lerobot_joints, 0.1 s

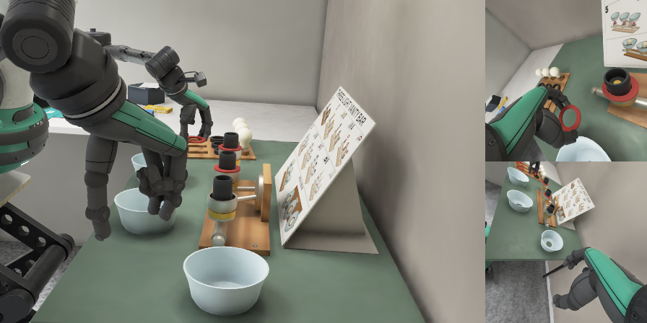R joints 112 97 -74 98 120 -88 -46, 424 -441 232, 1 -1 -100, 59 81 -1, 62, tips 14 8 124, 23 85 125, 6 85 126, -10 40 66, -22 39 60. L joints 134 89 -118 141 56 -101 103, 409 351 103, 0 0 -100, -58 -82 0, 49, tips 15 -14 124, 24 -78 125, 6 -77 125, -10 -41 58, -21 -41 52. Torso joints 157. Base. Camera 534 -945 457, 0 95 -30, 100 2 6
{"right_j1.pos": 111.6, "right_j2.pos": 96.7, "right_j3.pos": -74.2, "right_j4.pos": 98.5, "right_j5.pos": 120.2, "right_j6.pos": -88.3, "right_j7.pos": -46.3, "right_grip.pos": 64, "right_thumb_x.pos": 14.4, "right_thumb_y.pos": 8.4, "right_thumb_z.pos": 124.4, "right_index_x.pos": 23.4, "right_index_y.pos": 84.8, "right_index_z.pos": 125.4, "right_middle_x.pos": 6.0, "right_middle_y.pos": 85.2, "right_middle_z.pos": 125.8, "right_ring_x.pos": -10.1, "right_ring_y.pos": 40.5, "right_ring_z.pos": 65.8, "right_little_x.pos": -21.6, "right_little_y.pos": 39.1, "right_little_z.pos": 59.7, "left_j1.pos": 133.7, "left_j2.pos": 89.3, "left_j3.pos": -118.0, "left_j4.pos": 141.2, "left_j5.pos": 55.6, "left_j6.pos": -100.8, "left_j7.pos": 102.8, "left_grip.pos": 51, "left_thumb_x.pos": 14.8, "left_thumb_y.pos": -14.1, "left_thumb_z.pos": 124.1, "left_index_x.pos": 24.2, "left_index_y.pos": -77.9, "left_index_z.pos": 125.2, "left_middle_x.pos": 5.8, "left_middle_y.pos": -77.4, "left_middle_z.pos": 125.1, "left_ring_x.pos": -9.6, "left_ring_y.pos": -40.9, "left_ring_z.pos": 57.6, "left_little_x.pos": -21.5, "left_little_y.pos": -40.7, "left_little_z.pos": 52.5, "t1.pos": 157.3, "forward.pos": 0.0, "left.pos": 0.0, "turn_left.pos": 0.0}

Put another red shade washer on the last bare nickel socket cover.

{"right_j1.pos": 111.4, "right_j2.pos": 96.8, "right_j3.pos": -74.4, "right_j4.pos": 98.5, "right_j5.pos": 120.3, "right_j6.pos": -88.1, "right_j7.pos": -46.5, "right_grip.pos": 64, "right_thumb_x.pos": 14.5, "right_thumb_y.pos": 8.5, "right_thumb_z.pos": 124.4, "right_index_x.pos": 23.4, "right_index_y.pos": 85.0, "right_index_z.pos": 125.3, "right_middle_x.pos": 6.0, "right_middle_y.pos": 85.4, "right_middle_z.pos": 125.8, "right_ring_x.pos": -10.2, "right_ring_y.pos": 40.8, "right_ring_z.pos": 65.2, "right_little_x.pos": -20.6, "right_little_y.pos": 39.4, "right_little_z.pos": 59.9, "left_j1.pos": 134.5, "left_j2.pos": 76.2, "left_j3.pos": -117.2, "left_j4.pos": 141.4, "left_j5.pos": 63.8, "left_j6.pos": -103.1, "left_j7.pos": 114.7, "left_grip.pos": 35, "left_thumb_x.pos": 16.1, "left_thumb_y.pos": -35.9, "left_thumb_z.pos": 120.1, "left_index_x.pos": 22.7, "left_index_y.pos": -65.3, "left_index_z.pos": 123.3, "left_middle_x.pos": 5.8, "left_middle_y.pos": -66.9, "left_middle_z.pos": 121.9, "left_ring_x.pos": -9.6, "left_ring_y.pos": -41.7, "left_ring_z.pos": 55.9, "left_little_x.pos": -21.5, "left_little_y.pos": -41.5, "left_little_z.pos": 50.8, "t1.pos": 158.6, "forward.pos": -0.1, "left.pos": -0.2, "turn_left.pos": 0.0}
